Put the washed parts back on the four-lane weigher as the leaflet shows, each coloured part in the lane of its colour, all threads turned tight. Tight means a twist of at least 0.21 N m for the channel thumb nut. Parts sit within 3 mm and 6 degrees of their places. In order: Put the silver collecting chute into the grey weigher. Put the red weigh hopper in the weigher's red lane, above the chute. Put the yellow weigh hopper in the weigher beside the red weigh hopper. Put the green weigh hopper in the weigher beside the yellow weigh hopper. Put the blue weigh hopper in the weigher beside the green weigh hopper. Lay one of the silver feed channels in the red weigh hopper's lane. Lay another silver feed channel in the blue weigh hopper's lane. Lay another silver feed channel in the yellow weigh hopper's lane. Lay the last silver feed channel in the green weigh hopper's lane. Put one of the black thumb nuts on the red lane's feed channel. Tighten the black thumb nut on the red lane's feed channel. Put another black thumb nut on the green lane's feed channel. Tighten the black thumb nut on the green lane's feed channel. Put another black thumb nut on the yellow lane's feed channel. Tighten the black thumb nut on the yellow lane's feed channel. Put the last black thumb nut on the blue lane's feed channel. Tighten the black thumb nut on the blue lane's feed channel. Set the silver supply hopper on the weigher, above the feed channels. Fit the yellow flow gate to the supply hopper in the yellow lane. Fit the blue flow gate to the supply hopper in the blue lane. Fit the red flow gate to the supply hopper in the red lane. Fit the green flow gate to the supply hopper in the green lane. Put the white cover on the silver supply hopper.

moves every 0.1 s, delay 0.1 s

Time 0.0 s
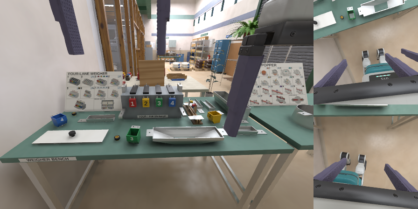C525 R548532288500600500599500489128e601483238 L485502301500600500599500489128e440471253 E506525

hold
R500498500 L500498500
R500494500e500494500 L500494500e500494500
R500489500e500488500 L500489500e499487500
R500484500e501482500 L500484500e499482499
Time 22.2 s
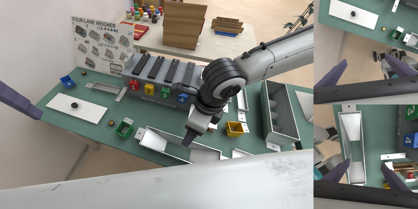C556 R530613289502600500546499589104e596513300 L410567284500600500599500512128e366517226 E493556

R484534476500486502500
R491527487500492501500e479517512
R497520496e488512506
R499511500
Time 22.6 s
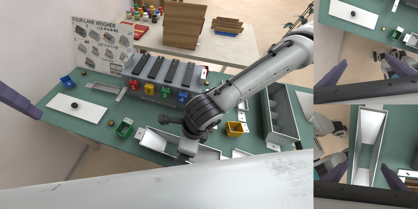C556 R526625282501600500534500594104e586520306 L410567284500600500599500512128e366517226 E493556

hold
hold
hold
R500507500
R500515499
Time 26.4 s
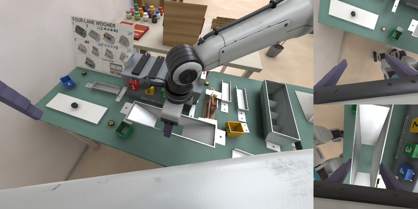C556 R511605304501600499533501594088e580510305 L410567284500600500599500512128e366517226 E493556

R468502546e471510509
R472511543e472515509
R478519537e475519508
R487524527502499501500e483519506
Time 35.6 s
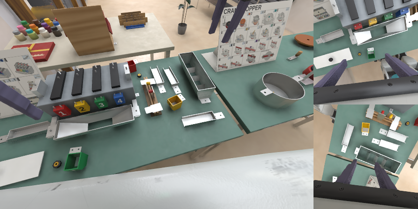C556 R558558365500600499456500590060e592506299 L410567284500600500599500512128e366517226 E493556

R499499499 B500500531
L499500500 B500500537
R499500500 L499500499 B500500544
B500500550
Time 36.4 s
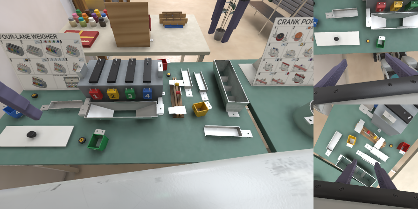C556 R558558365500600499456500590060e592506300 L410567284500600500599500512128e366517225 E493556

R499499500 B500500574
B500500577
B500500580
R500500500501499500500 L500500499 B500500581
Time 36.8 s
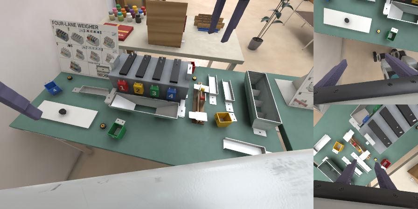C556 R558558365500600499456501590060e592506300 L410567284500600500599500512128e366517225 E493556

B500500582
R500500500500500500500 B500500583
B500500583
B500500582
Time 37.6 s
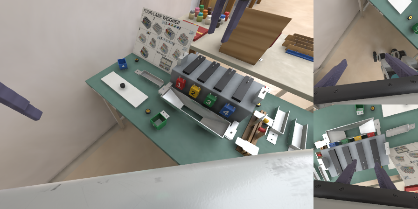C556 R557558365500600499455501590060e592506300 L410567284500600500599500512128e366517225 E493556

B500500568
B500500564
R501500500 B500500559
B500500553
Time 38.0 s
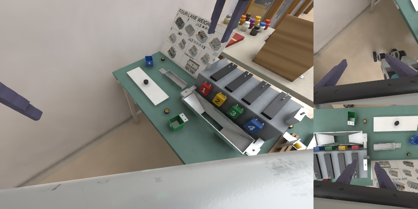C556 R558558365500600499455501590060e592506300 L410567284500600500599500512128e366517225 E493556

L500500501 B500500547
B500500541
R501500500 B500500535
B500500528
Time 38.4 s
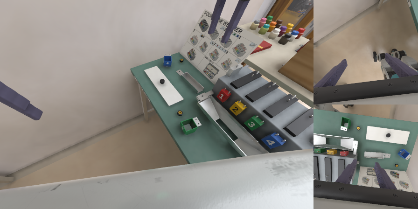C556 R558558365500600499455501590060e592506300 L410567284500600500599500512128e366517226 E493556

B500500520
R501500500 L501500500 B500500513
R502500499 L501500501 B500500506
hold
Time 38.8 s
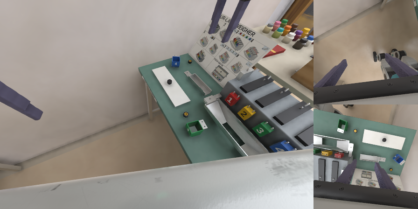C556 R558558365500600499455500590060e592506300 L410567284500600500599500512128e366517226 E493556

R500500500
hold
hold
hold
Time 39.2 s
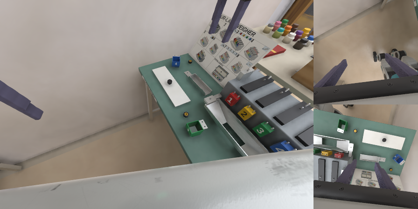C556 R558558365500600500455500590060e592506300 L410567284500600500599500512128e366517226 E493556

hold
E495498
E475490
E444478
E410464
E385454
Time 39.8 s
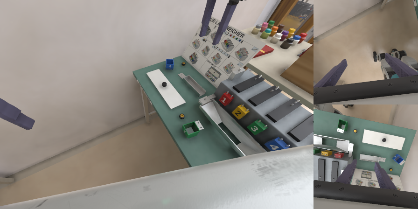C553 R539559370500600500444500583060e582507311 L404568270500600500597500526128e368518207 E485553

E374450
E379452
E400460
E433474
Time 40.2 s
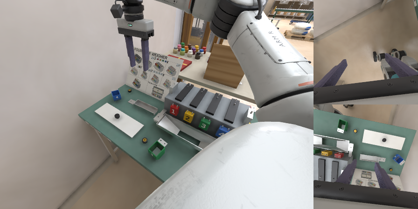C541 R464564368500600500410500543060e531511338 L397572214500600500571500571128e398522141 E455541

hold
hold
hold
hold
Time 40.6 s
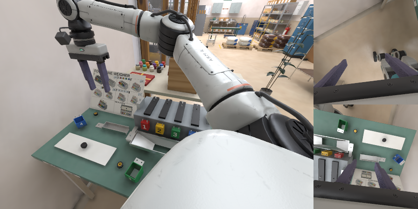C537 R441565360500600500404500527060e512513341 L401573196500600500558500582128e414524124 E445537

hold
hold
R502493500500501500504
R505488501500504500500
R514493503500512500500
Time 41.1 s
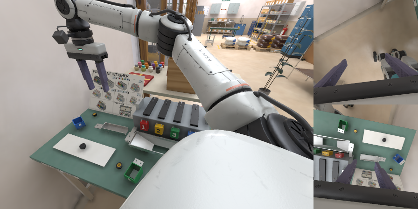C537 R442562360500600500404500529060e512512341 L401573195500600500557500582128e415524124 E445537

R524503506500521500500
R535508509500529500500
R541510512500535501500e544504512
R545510516500538501500e546504509
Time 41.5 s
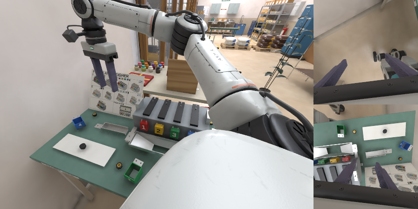C537 R455565363499600500424499565064e528513346 L401573195500600500557500582128e415524124 E445537

R547508519500538500500
R547507524500538500500
R548507527500538500500
R549508528499538499500
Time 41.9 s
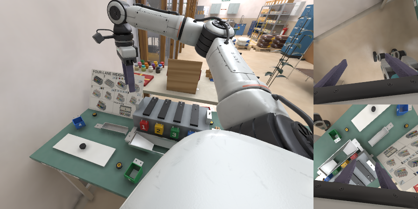C537 R476568373498600501473498596064e546517348 L401573195500600500557500582128e415524124 E445537

R548509529498538499500
R547513528498538499500e528511498
R547517525498538498500e526511497
R545519523498538498500e523514497
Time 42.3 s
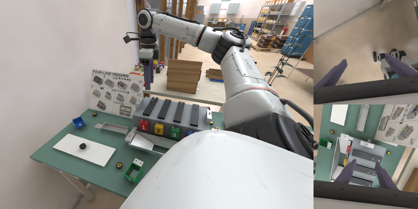C537 R497574385500600499530502595064e559523347 L401573196500600500557500582128e415524124 E445537

R542521523497538498500e517514498
R540523525498538498500e514511498
R537523526499537497500
R535522527499537497500
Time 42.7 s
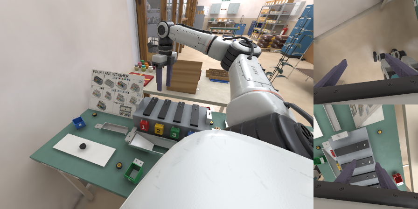C537 R515584396501600495577503563064e566529346 L401573196500600500557500582128e415524124 E445537

R533521528500538498500
R533521528501538498500
R534520526501538498500
R535520521502538498500
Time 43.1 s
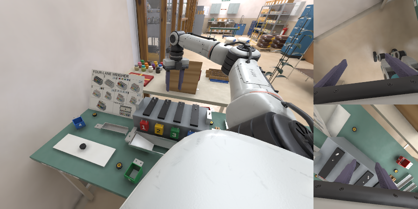C537 R530593408500600494599500510064e566532346 L401574195500600500557500582128e415524124 E445537

R537521516502537498500
R540522511502537499500
R541522508501538499500
R543524505501538499500
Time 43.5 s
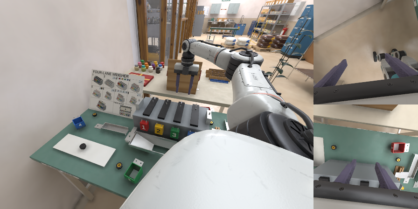C537 R547603413499600496589499454064e572536345 L401574195500600500557500582128e415524124 E445537

R543525502501538498500
R544527500501538498500
R544528499501538499500
R543530498501538499500
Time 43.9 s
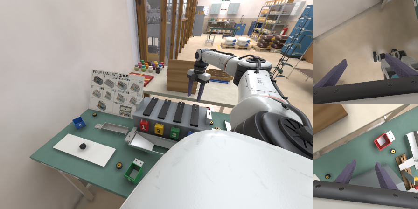C537 R566614413499600497549498413064e579540341 L401574195500600500557500582128e415524124 E445537

R542530498501537499500
R538528499502534499500
R533525499502529499500
R524519499501522499500
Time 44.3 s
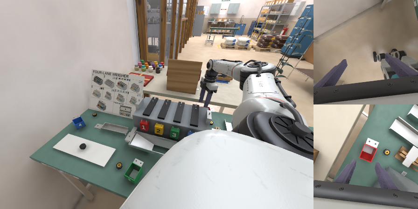C537 R583627412500600499500499400064e581542340 L401574195500600500557500582128e415524124 E445537

R516513500501514500500
R508506501501507500500
hold
hold
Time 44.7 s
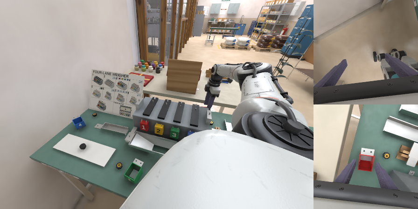C537 R587630412500600500486500401064e580542340 L401574195500600500557500582128e415524124 E445537

R499500500
R500502500
R500508500
R499514500
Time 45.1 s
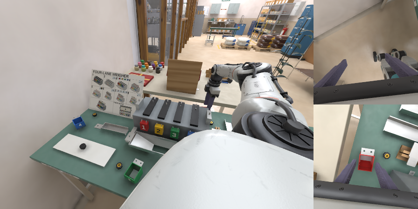C537 R587632412500600500486500401064e580542341 L401574196500600500557500582128e415524124 E445537

R499519500
R499520500
R499517500e490510504
R499512500500499500500e494509503
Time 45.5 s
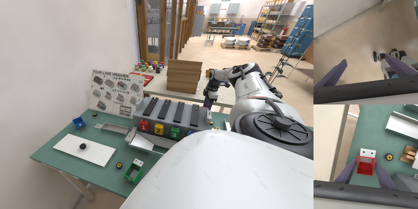C537 R587639412500600500486500401064e575545343 L401574195500600500557500582128e415524124 E445537

R500507499
R500502500
hold
hold
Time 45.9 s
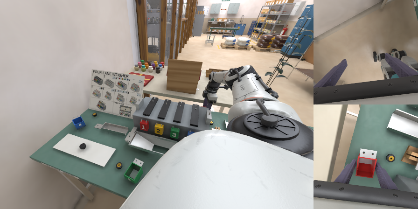C537 R587641412500600500487500401064e574546343 L401573195500600500557500582128e415524124 E445537

R500500500500500500496
hold
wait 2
R500500500500500500496
hold
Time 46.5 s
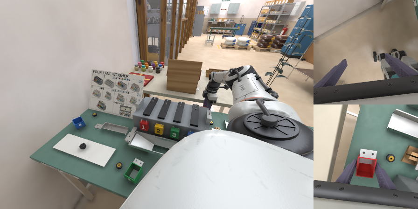C537 R587641412500600500487500401056e574546343 L401573195500600500557500582128e415524124 E445537

R500500500500500500496
hold
R500500500500500500496
hold
R500500500500500500496
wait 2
R499493500500500500505
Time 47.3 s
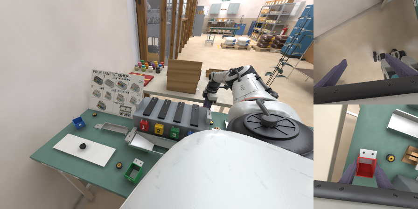C537 R587641412500600500487500401052e574546343 L401573195500600500557500582128e415524124 E445537

R498485501500498500500
R492476503502492499500
R485469507505486498500
R480459513506482498500
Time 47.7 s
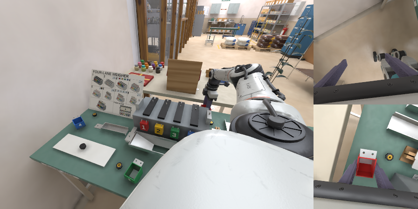C537 R584634413501600502495502400052e582542339 L401573195500600500557500582128e415524124 E445537

R478453516505480498500
R474451515501483498500
R470452510497488499500
R462456502495491500500
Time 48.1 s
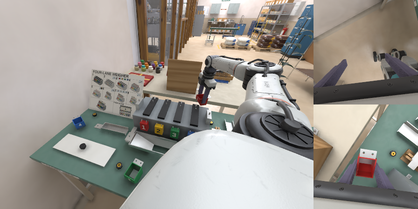C537 R574613419502600508521507403052e580540341 L401573195500600500557500582128e415524124 E445537

R455461495494492501500
R451466489493492501500
R449470484493492501500
R448473482494492500500
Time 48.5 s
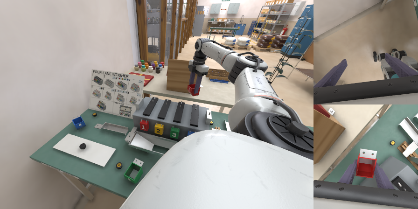C537 R554596417500600499533499406052e571537345 L401573195500600500557500582128e415524124 E445537

R448475480495491500500
R448478477496490500500
R448481475496489500500e485491503
R449485472497488501500
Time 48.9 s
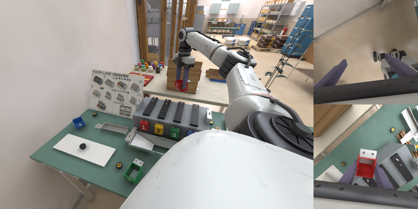C537 R531586407501600493546493412052e564534348 L401573195500600500557500582128e415524124 E445537

R450488469499487501500
R454492464500485501500
R457496460500484501500
R463499454500483501500
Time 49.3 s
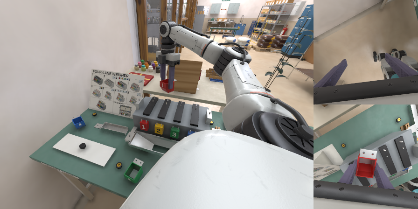C537 R510581393503600493564493423052e561533348 L401573195500600500557500582128e415523124 E445537

R468501450500481501500
R473503447500481502500
R477506445499482502500e503498499
R480511444499483501500
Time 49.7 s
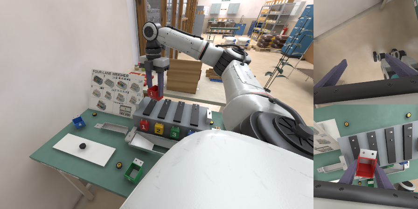C537 R497581371503600495583495444052e562533348 L401573195500600500557500582128e415523124 E445537

R481516445499483501500
R480525451500485501500
R480534458500488502500
R480543471501492502500
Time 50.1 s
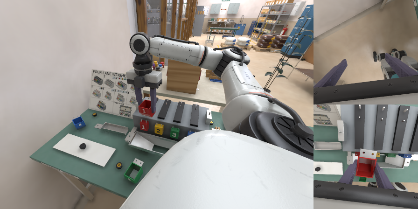C537 R488590349504600497594496465052e559535349 L401573196500600500557500582128e415524124 E445537

R481547485502496502500
R486542498502499502500
R492532507
R498520511500501502500
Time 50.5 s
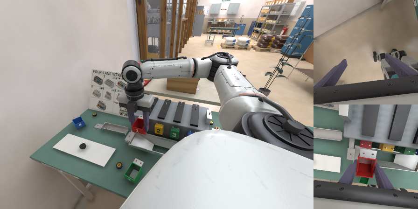C537 R481609344502600500595498470052e555539350 L401573195500600500557500582128e415524124 E445537

R501511511
R502504507
hold
hold
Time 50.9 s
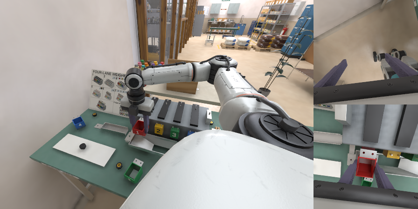C537 R481613347500600499595500469052e556540350 L401573195500600500557500582128e415524124 E445537

R500501502501499500500
R500502503
R501503502
R501503500
